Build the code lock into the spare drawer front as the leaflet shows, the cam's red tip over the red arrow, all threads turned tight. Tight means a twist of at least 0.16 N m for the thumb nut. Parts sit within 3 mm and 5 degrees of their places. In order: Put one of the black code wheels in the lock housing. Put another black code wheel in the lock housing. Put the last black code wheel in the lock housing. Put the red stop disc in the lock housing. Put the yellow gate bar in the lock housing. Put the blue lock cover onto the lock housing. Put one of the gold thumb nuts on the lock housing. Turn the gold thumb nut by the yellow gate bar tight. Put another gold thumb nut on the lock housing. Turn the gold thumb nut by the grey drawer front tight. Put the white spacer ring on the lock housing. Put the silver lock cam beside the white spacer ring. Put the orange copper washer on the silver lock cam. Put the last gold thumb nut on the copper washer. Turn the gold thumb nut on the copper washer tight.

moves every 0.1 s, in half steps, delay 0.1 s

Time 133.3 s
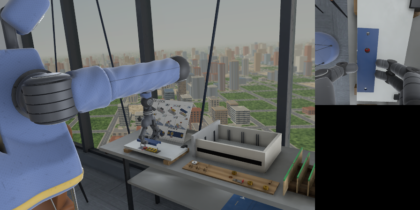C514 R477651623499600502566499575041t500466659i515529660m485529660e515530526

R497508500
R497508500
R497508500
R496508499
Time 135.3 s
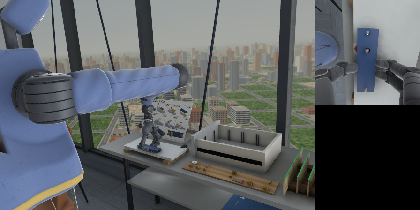C514 R477662623499600502566499575041t500466659i515529660m485529660e514538527

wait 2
Rt500507497i500494498m500494498
R499498499t500502499i500498499m500498499
R499496499t500499501i500501500m500501500
R497494500t500498504i500502500m500502500
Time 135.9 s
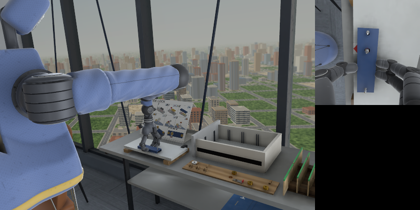C514 R477663623499600502566499575042t500465659i515529660m485530660e514539527

R497494500t500498505i500503500m500503500
R497494500t500495508i500504500m500504501
Rt500497505i500508505m500507505
Rt500497502i500506505
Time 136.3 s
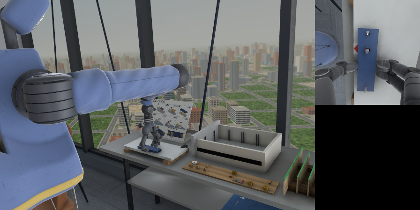C514 R477661623499600502566499575050t500462666i515534662m485534662e514538527

Rt500493502
Rt500494499
Rt500500498i500496495m500495496
R497498500t500514492i500488494m500488495
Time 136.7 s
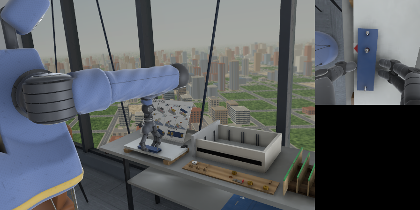C514 R477661623499600501566500575056t500459666i515538665m485538665e513538527

R497490500t500514493i500488496m500488496
R497478500t500508496
R501466499501500499500t500498501i500504500m500503500
R511448489513496499500t500495503i500505500
